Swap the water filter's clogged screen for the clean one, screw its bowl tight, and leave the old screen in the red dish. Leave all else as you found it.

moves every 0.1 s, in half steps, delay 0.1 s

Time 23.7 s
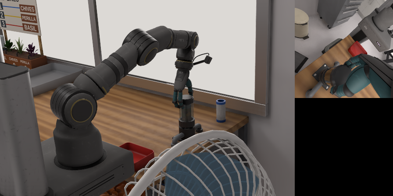C521 R523655627520594526440533427050t514508605i518572605m503571605e488588570

hold
Rt499527495i499481497
Rt499514498i500490499m501495499
R500498500501502498500t501500500i500500501m499500500
Rt500499500i500501500m500501500
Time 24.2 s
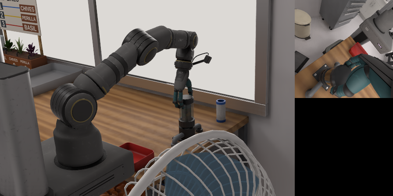C521 R523655627520595526443533425052t513508604i518572605m503571605e488588571

R500498500501504498500t500499500i500501500m500501500
Rt500499500i500501500m500502500
R500498500501504498500t500498500i500502500m500503500
R500498500500528500500t499491500i499509500m500509500
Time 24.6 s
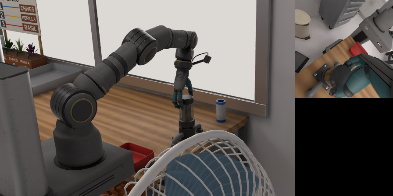C521 R523655628521594526442533426056t514505605i518575606m503574605e487588570

R499500502500574500500t499492500i499509500m500507500
R499500502500616500500t499495500i500505500m500504500
R499500504502644501500i500498500
R499498504502654501500t500501500
